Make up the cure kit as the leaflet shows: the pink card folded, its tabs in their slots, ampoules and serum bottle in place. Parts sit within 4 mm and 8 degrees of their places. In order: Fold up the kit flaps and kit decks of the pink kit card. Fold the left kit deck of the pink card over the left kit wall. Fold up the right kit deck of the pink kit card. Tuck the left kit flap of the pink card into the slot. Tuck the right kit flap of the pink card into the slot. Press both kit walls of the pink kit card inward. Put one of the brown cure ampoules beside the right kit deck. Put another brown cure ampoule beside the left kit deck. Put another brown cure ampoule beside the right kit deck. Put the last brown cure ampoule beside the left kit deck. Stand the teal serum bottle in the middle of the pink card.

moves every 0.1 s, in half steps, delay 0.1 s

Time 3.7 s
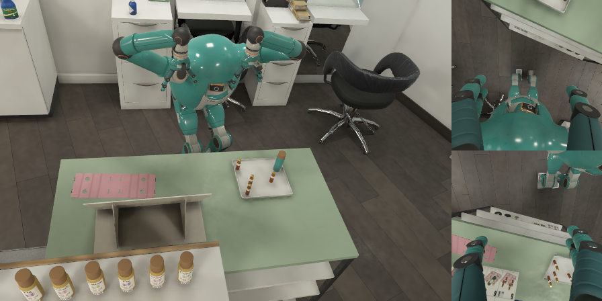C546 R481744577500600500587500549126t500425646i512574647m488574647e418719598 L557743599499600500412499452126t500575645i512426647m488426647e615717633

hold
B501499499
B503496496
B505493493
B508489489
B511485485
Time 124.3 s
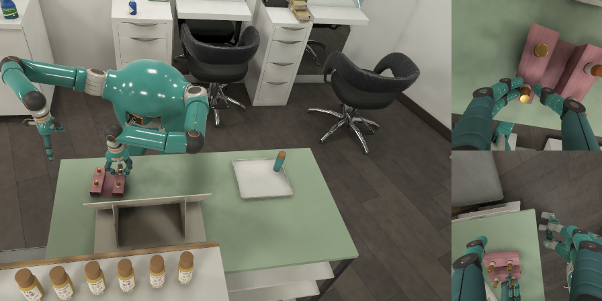C546 R364780506506599508491492599126t500425645i512574647m488574647e315733560 L429803495502600499405501467025t500521645i512481646m488478646e502749497

L507452502t500505500i500494500m500497500
L538450509500506500500t500508500i500491500m500492500
L572458514500512500500t500504500i500495500m500496500
L593472517502516499500t500506500i500494500m500494500
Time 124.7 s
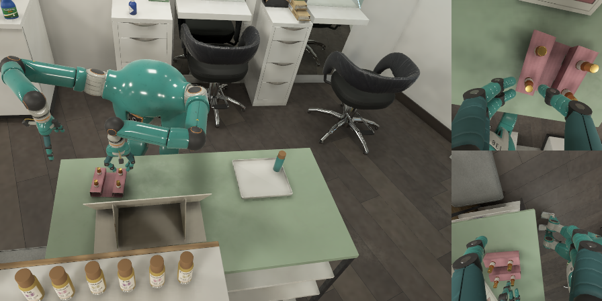C546 R364780506506599508491492599126t500425645i512574647m488574647e315733560 L437792496501600498404501472041t500530645i512472646m488472647e510745498

L600482519502516499500m500496500
L600486519502516499500t500504500i500496500m500495500
L601486520502516499500t500504500i500496500m500496500
L601486520502516499500i500496500m500496500
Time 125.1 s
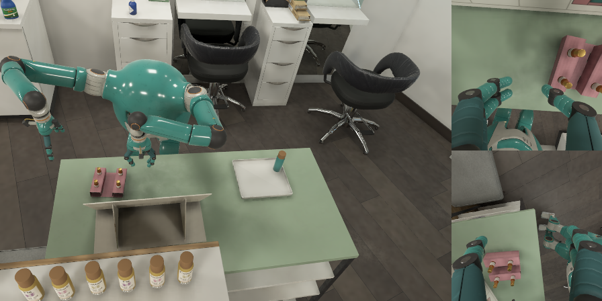C546 R364780506506599508491492599126t500425645i512574647m488574647e315733560 L459789501501600498401500484051t500534645i512467646m488467646e532744503

L602486520502516499500t500504500i500496500m500496500e598494552
L600486519502516499500e595490561
L600486519502516499500t500504500i500496500m500496500
L600486519500516500500
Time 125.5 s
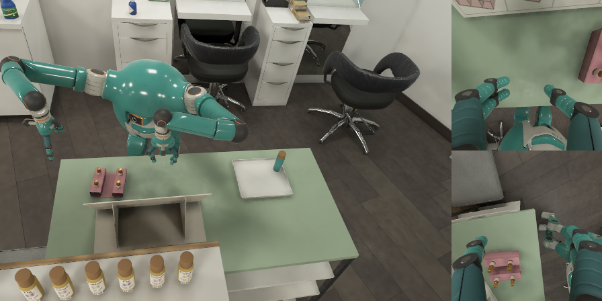C546 R364780506506599508491492599126t500425645i512574647m488574647e315734560 L481786505500600499400500496058t500538645i512463646m488463646e553743517

L602486520500516500500t500503500i500496500m500496500
L602486520502516499500
L602488520502516499500t500503500i500496500m500497500
L602488520502516499500
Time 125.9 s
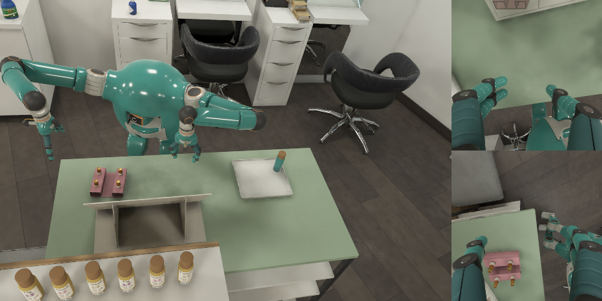C546 R364780506506599508491492599126t500425645i512574647m488574647e315733560 L501783509500600498400500507064t500541645i512460646m488460646e570742539

L602488520502516499500
L602488520499516498500m500499500
L600488519499516498500
L601488520502516499500e511488603
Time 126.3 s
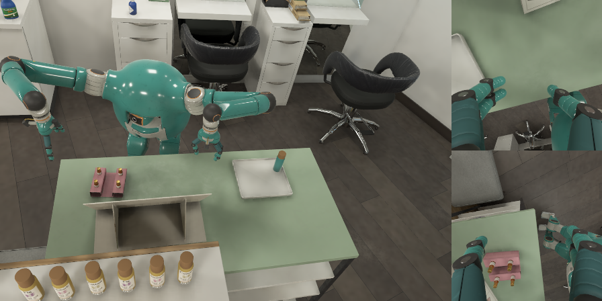C546 R364780506506599508491492599126t500425645i512574647m488574647e315733560 L526780514500600498402500520068t500543645i512458646m488458646e578737566

L601488520502516499500e504496593
L602490520500518500500e499498584
L602492520502518499500
L602490520502516499500
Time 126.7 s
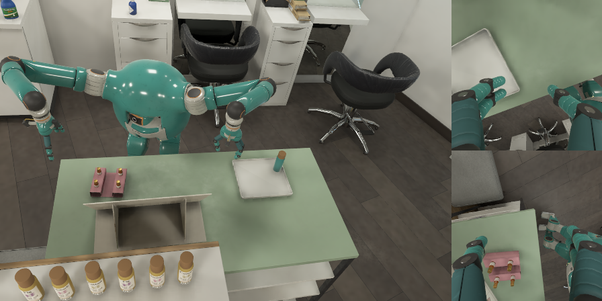C546 R364780506506599508491492599126t500425645i512574647m488574647e315733560 L546778518499600499405499531068t500543645i512458646m488458646e578736585

L602490520499516498500
L602490520499516498500
L601492520502516499500e496508527
L601492520502516499500e498510518
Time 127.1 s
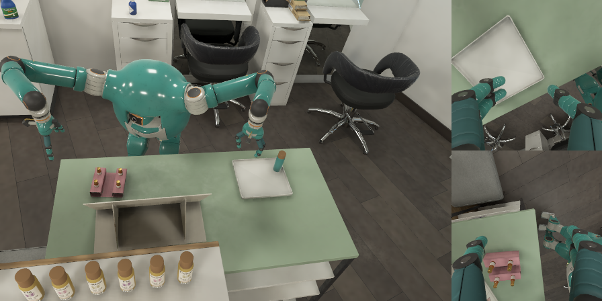C546 R364780506506599508490492599126t500425645i512574647m488574647e315733560 L571776522498600499410499544068t500543645i512458646m488458646e576737594

L600490519500518500500e500508511
L600490519499518498500e501504504
L600494519501516497500
L591502518502514499500
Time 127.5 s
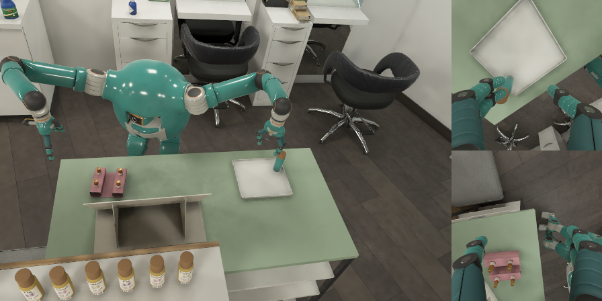C546 R364780506506599508491493599126t500425645i512574647m488574647e315733560 L590774526498600499415499553068t500543645i512458646m488458646e577738596

L574510514502514499500
L546516508
L519518503
L504512500
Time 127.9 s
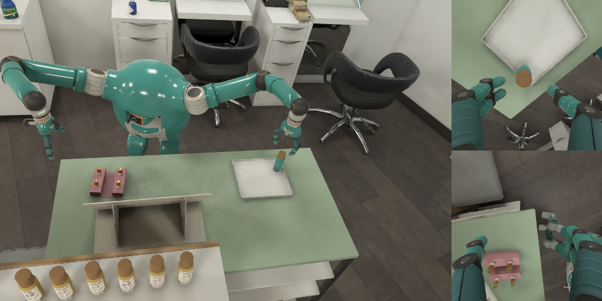C546 R364780506506599508491492599126t500425645i512574647m488574647e315733560 L604777529498600500420498560068t500543645i512458646m488458646e577738595

L500506500
L500502500
hold
hold
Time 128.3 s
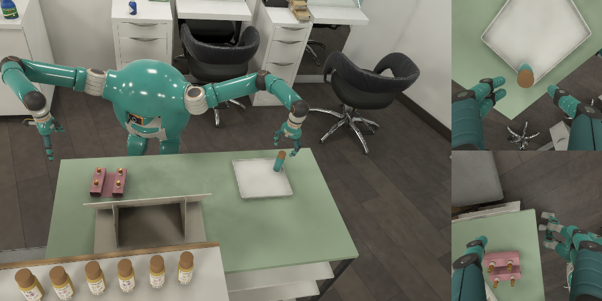C546 R364780506506599508491492599126t500425645i512574647m488574647e315733560 L604778529498600500420499560068t500543645i512458646m488458646e577738595

L499508498
L501518497t500496500i500505500m500504500
L501530497t500495500m500505500e502512506
L501538497t500491500i500509500m500509500
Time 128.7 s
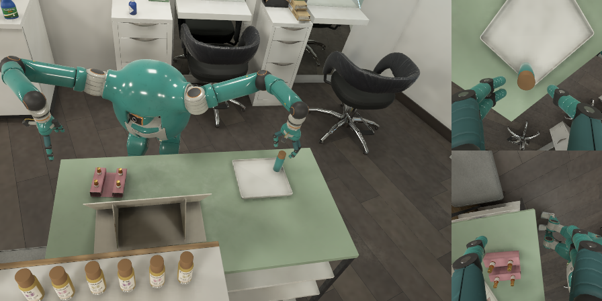C546 R364780506506599508491492599126t500425645i512574647m488574647e315733560 L604783528498600500420499560061t500539645i512461646m488462646e577739595

L501534497t500498500i500502500m500502500
L502522499t500490499i500508500m500507499
L500510500t500495500i500505500m500505500
hold
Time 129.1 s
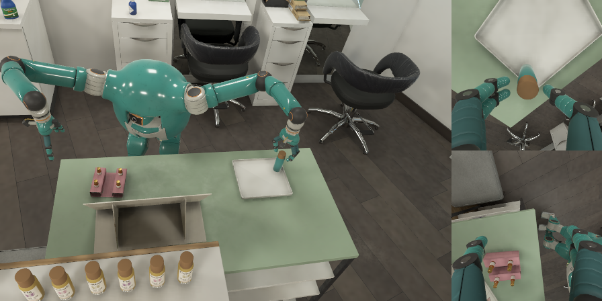C546 R364780506506599508491492599126t500425645i512574647m488574647e315733560 L605787528498600500420499559046t500531645i512468646m488468646e577740596

Lt500498501i500504501m500504501
Lt500493499i500505499m500505499
Lt500497500i500502500m500503500
L500502500t500495500i500505500m500505500
Lt500496501
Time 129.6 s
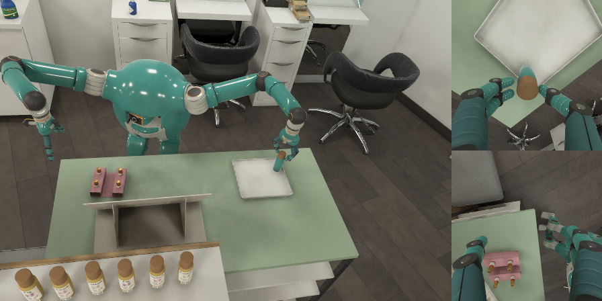C546 R364780506506599508491492599126t500425645i512574647m488574647e315733560 L605787528498600500420499559037t500527645i512472646m488473646e577740596

Li500504500m500504500
Lt500495500i500505500m500505500
Lt500494500m500505500
Lt500499500i500504500m500501500
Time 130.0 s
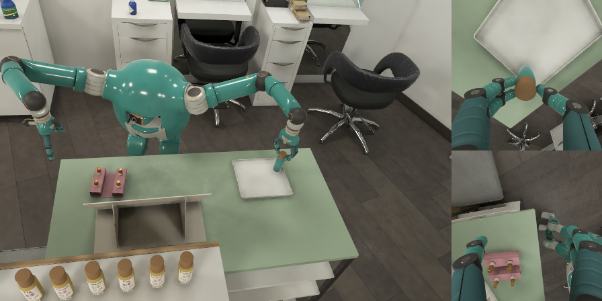C546 R364780506506599508491492599126t500425645i512574647m488574647e315733560 L605787528498600500420499559029t500523646i512477647m488477647e577740596

Lt500492498i500505499m500505499
Lt500484493i500511496m500512496
Lt500475489i500517494m500518494
Lm500518493
Li500519494m500519494
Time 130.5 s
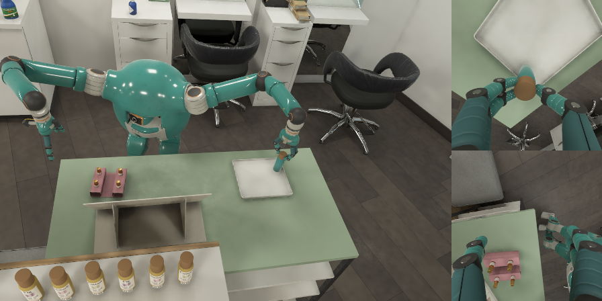C546 R364780506506599508491492599126t500425645i512574647m488574647e315733560 L605787528498600500420499559026t500520645i512478646m488478646e577740596

Lm500519493
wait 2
R502500499499498498500 L500486500
R504498499497496499500 L497470499
R506498498497496499500 L485450495
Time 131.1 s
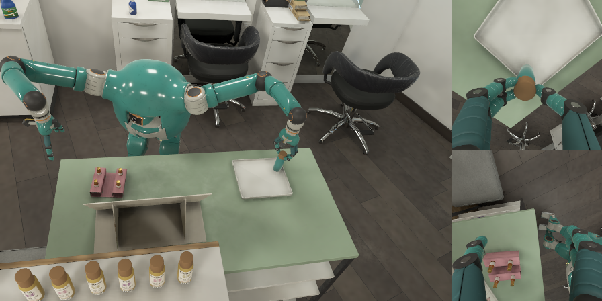C546 R365780506507599508490493599126t500425645i512574647m488574647e315733560 L605785528498600500420499559025t500520645i512478646m488478646e577739596

R507498497497496497500 L470434490503496501500
R511496496494492496500 L441444482508484503500e497476475
R515496494491490495500 L412464474514472503500e493466471
R517494493490488496500 L398482470517468504500e493468466
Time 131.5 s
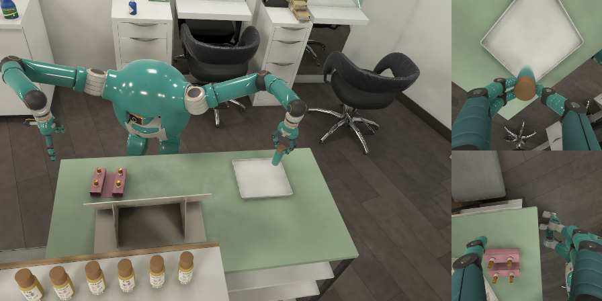C546 R367779505508600505485497599126t500425645i512574647m488574647e315733560 L595774525497600504415495553025t500520645i512478646m488478646e576734591

R519494493489486494500 L395490468515470505500e494474464
R524492490488484492500 L396494470515470505500e496480458
R526492490487482490500 L396494470515470505500e504498449
R528492489486482491500 L396494470515470505500e509514441
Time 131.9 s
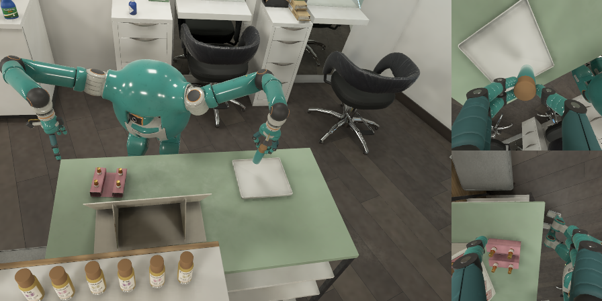C546 R372778503513599497473506596126t500425645i512574647m488574647e315733560 L572771519492599515406488531025t500520645i512478646m488478646e576731581

R528492489486482491500 L396494470515470505500e508520434
R528490489485480489500 L398494470515470505500
R528492489485480489500 L398494470515470505500
R528492489483480490500 L395494468516470507500
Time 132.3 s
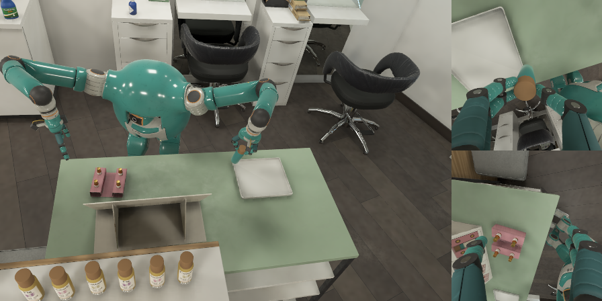C546 R378776500522597489461519590126t500425645i512574647m488574647e314733560 L549770513485596523402483508025t500520645i512478646m488478646e577736566

R529490486483480490500 L393496469516470507500
R527492487486480491500 L396496470515468505500
R528492489486480491500 L396496470515468505500e480530417
R528492489485480489500 L396498470515470505500
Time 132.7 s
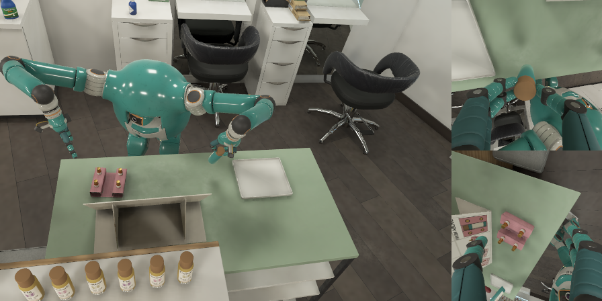C546 R385774498531593482449532580126t500425645i512574647m488574647e314734560 L526769507475592530404480483025t500520645i512478646m488478646e574744546

R528492489485480489500 L394498471515470505500
R528492489486482491500 L396500472515470505500
R530492488484482491500 L396500472515470505500
R529492486483480490500 L396500470515470505500
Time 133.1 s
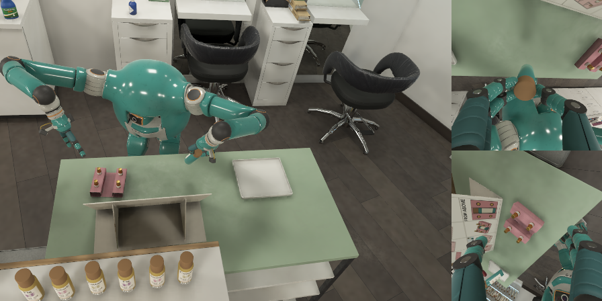C546 R391772495541588477441545568126t500425645i512574647m488574647e314734560 L502768500465587534410480460025t500520645i512478646m488478646e566749529

R527492487485480489500 L396500470513470506500e457508446
R525492488486480491500 L396502472513470506500
R528490489486480491500 L396502472515468505500
R528492489486482491500 L396504472515468505500
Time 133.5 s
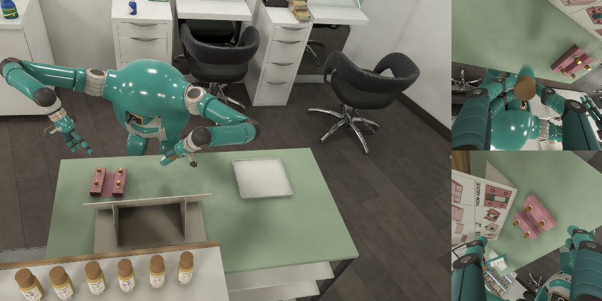C546 R399770492552581475435557550126t500425645i512574647m488574647e315735558 L476768493453581535425484436025t500520645i512478646m488479646e556751517

R525494488486482491500 L396504472513470506500
R523494489486484491500 L398504471513470506500
R522494489488486492500 L396502472515470505500
R519494493491486493500 L396502472515470505500
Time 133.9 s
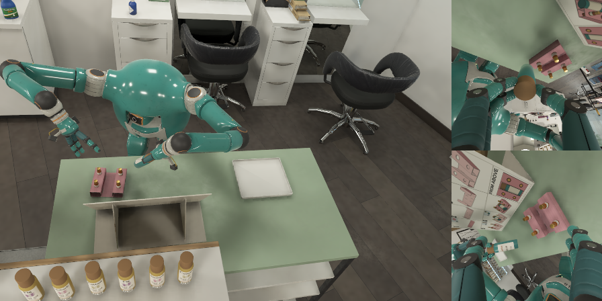C546 R404769489561575474434566536126t500425645i512574647m488574647e315736556 L453769487443576532441490420025t500520645i512478646m488479646e543753507

R515494494491488495500 L399502473513470506500
R511496496494492496500 L404502475513472506500
R509498496497496497500 L418502477510476504500
R506498498497496497500 L442502484508482503500i500519493
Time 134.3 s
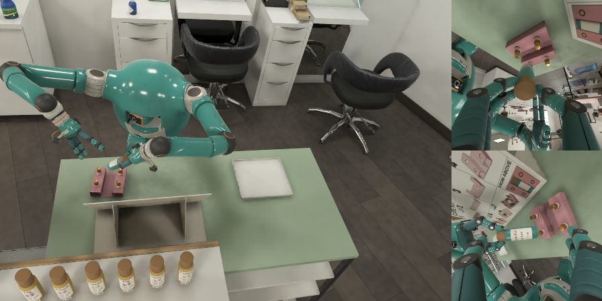C546 R407768488565572475434570528126t500425645i512574647m488574647e316737555 L432769481435571528459498409025t500520645i512478646m488479646e530754501

R504500499 L468500491503490503500
R504500499497498499500 L485500495501494502500
L493500498
hold
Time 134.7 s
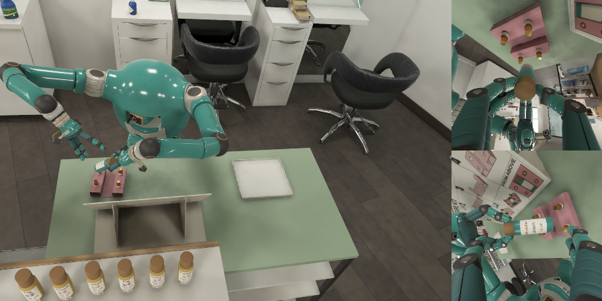C546 R408767488566571475434571526126t500425645i512574647m488574647e316737554 L427769480433570525464499407025t500520645i512478646m488479646e527754500

hold
hold
R504504499500498500500
R507510497502496499500
R514520492502492499500
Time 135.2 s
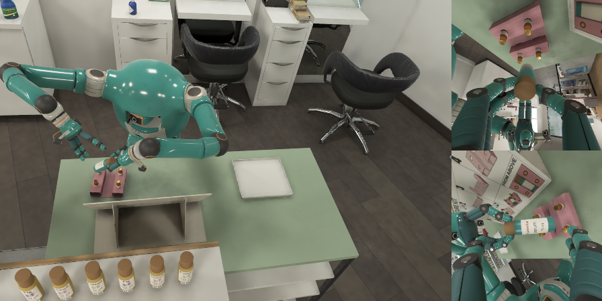C546 R408768488566571476434571525126t500425645i512574647m488574647e316737553 L427769480433570525464499407025t500520645i512478646m488479646e527754500

R520528490502488499500e512502476
R520528490502488499500
R520526492502490499500
R521524494
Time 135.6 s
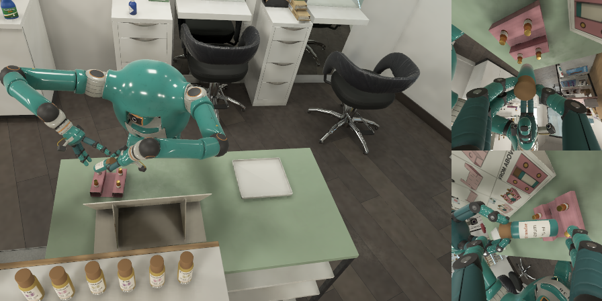C546 R412774486569570482433571521126t500425645i512574647m488574647e319738548 L427770480433570525464499407025t500520645i512478646m488479646e527754500

R519522495
R516516496
R510512498
R506506500
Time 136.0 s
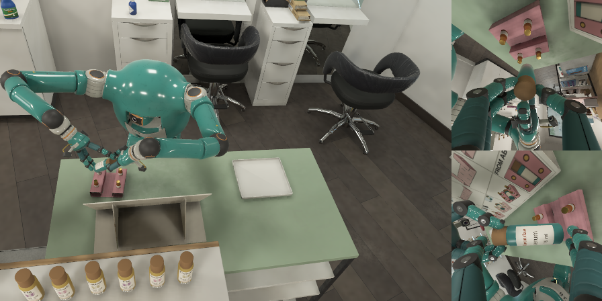C546 R416778485569570483432571520126t500425645i512574647m488574647e320739545 L427769480433570525464499407025t500520645i512478646m488479646e527754500

hold
R500500500
Rt500504500i500496500m500496500
Rt500505500
R500502500t500505500i500496500
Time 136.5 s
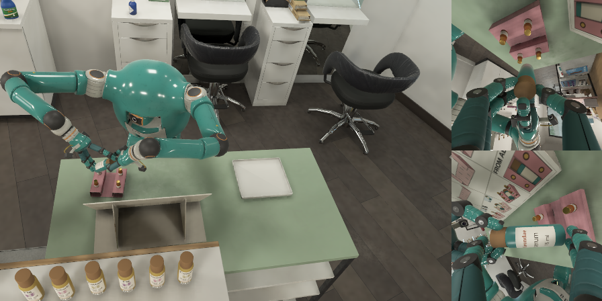C546 R417778485569570483433571520125t500429646i512570647m488570647e320739545 L427769480433570525464499407025t500520645i512478646m488479646e527754500

Rt500504499i500496499m500497499
Rt500504500m500497500
Ri500496500m500496500
Rt500503500i500495500m500496500
Rt500503500i500495500
Rt500499500i500499500m500501500
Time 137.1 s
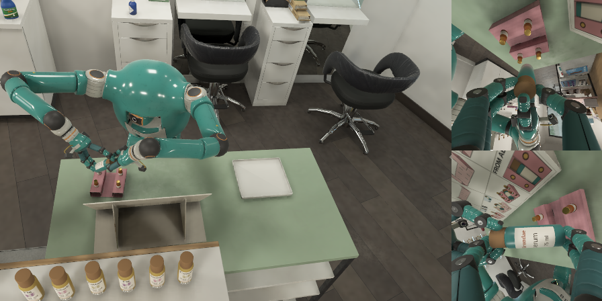C546 R417779485569570483432571520115t500433645i512565646m488565647e320739545 L427769480433570525464499407025t500520645i512478646m488479646e527754500

Rt500507502i500494501m500495501
Rt500516504i500488503m500488503
Rt500522503i500482503m500483503
hold
R502500499t500521502i500481503m500483502
Lt500478491i500520492
hold
Ri500481502
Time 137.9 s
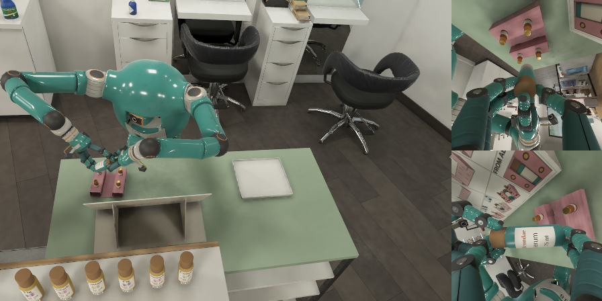C546 R417779485569570483433571520111t500436646i512564647m488564647e320739544 L427769480433570525464499407029t500523646i512476647m488477647e527754500

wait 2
Lt500489496i500510497m500509497
Lt500499500i500501500m500501500
Lt500502500i500499500m500499500
Lt500502500i500498500m500497500
Lt500503500i500497500m500496500
Li500497500
Lm500499500
Lt500502500
Lt500509500i500493500m500493500
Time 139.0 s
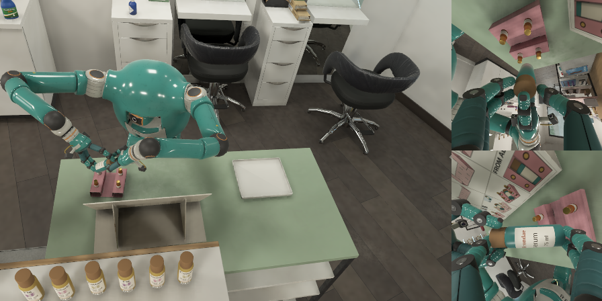C546 R417779485569570483433571520111t500436646i512564647m488564647e320739544 L427769480433570525464499407035t500525646i512473647m488474647e527754500

Lt500512500i500491500m500490500
hold
hold
hold
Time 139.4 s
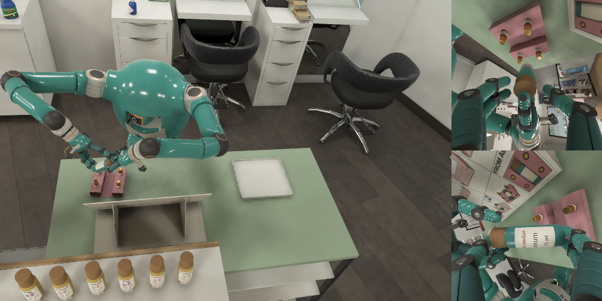C546 R417779485569570483432571520111t500436646i512564647m488564647e320739544 L427769480433570525464499407055t500537646i512465647m488465646e527754500

hold
L506494498t500503500i500497500m500497500
L513486495
R500500500501502502500 L529472491t500505500i500494500m500494500
R500500500504508505500 L546454486
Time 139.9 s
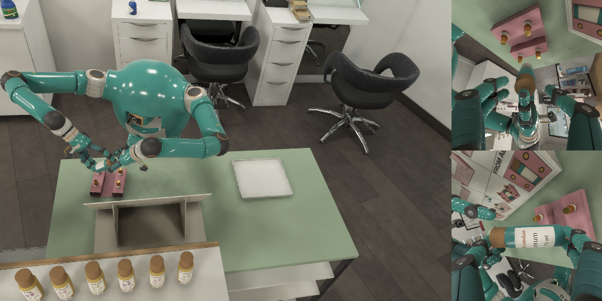C546 R417779485568571483432571521111t500436646i512564647m488564647e320739544 L430766479433570525464499407061t500540646i512462647m488462647e529753501

R501502504509518507500 L565450481t500504500i500496500m500496500
R503504503515528511500 L581458477502500499500t500502500
R505506502520536518500 L587468476
R505506502523542521500 L585478475
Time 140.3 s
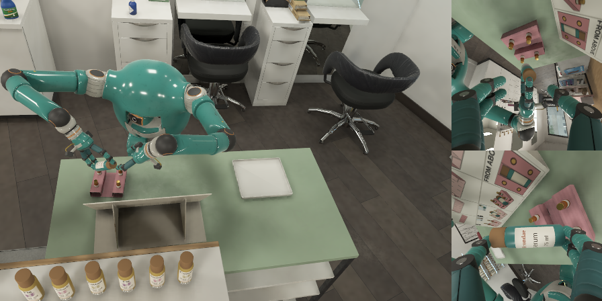C546 R417780485558579479432561541111t500436646i512564647m488564647e323735543 L447757474433570526464499407068t500543646i512458647m488458646e536749504

R506508504526546522500 L569488479
R506510504528548521500e545458472 L544492487
R505508502528548521500e549456472 L523496493
R504508500527548524500 L510500498
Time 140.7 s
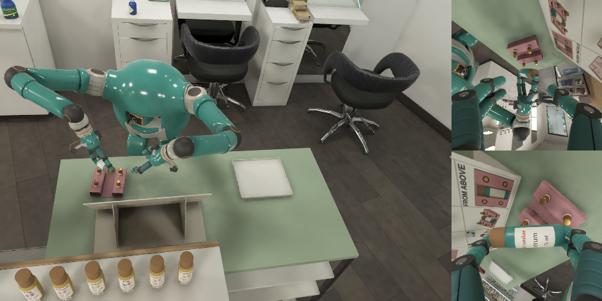C546 R418782486533592480447536577111t500436646i512564647m488563647e332726537 L458755471433570526464499407068t500543646i512458647m488458646e540749506

R504510500527548524500
R504510500526548522500
R505516502526546522500
R505526502525544520500
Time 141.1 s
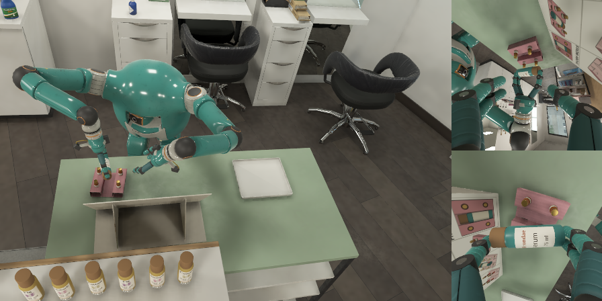C546 R418785486512599489471514595111t500436646i512564647m488563647e345721529 L458755471433570526464499407068t500543646i512458647m488458646e540749506

R505542502520538518500
R505562502513526512500e537506475
R503560501509516507500e524512480
R500540500506508504500
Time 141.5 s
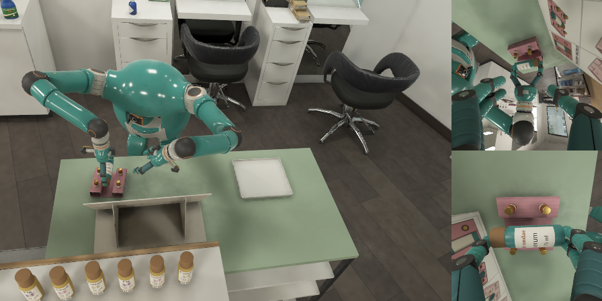C546 R419797487501600500491501600111t500436646i512564647m488563647e354722523 L458755471433570526464499407068t500543646i512458647m488458646e540749506

R500522500503504501500
R500508500500502500500
R500502500
hold
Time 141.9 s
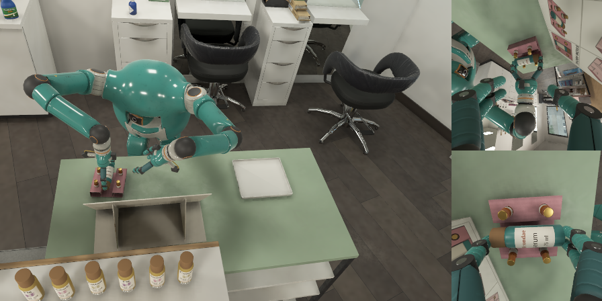C546 R418800487500600501493499600111t500436646i512564647m488563647e354723522 L458755471433570526464499407068t500543646i512458647m488458646e540749506

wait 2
R501502502
R501506502499500498500
R500510500498500494500t500520502i500480503
R500510500498500494500
